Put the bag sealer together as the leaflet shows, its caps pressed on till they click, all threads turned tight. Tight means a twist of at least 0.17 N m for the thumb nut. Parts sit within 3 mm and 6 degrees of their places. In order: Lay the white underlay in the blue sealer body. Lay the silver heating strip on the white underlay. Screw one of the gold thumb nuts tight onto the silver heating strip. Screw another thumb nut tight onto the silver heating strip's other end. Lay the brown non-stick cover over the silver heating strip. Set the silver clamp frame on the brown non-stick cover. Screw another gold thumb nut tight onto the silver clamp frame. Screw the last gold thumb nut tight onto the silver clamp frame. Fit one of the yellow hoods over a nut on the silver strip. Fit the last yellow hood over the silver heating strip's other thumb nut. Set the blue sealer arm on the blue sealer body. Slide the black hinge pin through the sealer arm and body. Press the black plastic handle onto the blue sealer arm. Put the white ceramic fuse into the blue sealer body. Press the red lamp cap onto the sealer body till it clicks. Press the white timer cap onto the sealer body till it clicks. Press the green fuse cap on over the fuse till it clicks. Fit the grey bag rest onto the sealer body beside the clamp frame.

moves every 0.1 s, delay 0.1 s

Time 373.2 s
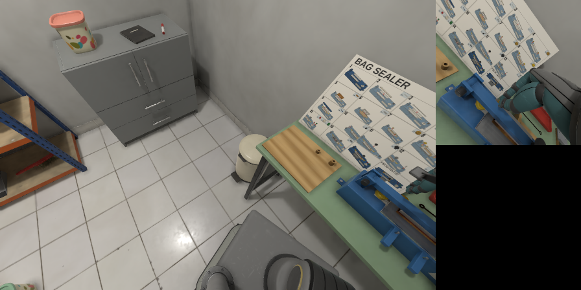C557 R629606264500600500587500549000t512533605i515542605m505537560e541547210 E547557

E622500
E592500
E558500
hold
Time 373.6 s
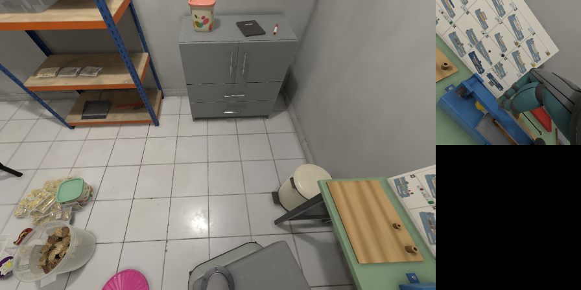C557 R630606203500600500600500505000t512533605i515542605m505537560e527547193 E574557

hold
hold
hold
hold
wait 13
